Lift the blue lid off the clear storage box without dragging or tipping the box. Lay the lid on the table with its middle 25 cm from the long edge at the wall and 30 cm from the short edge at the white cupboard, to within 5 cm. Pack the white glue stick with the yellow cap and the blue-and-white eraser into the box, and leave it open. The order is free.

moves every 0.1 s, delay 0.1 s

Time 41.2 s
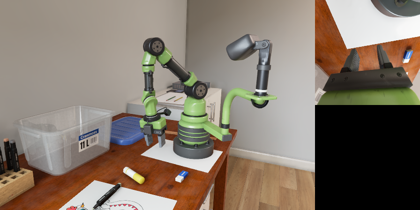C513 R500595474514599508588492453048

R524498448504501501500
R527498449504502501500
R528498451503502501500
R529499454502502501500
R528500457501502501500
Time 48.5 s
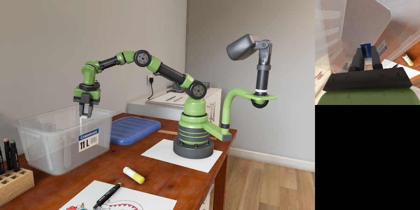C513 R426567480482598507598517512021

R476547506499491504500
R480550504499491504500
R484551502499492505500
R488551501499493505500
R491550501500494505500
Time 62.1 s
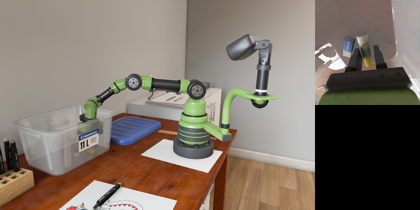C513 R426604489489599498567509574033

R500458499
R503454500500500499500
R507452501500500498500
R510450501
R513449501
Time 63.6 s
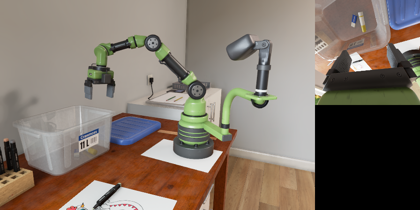C513 R440549490489599498566509575094

hold
hold
hold
hold
hold
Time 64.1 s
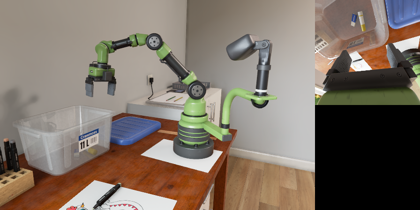C513 R441547490489599498566509575094

hold
hold
hold
hold
hold
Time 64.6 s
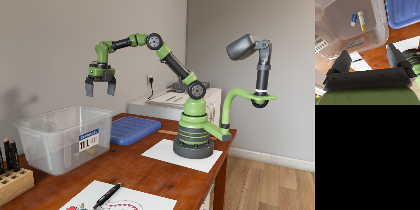C513 R441547490489599498566509575094

done
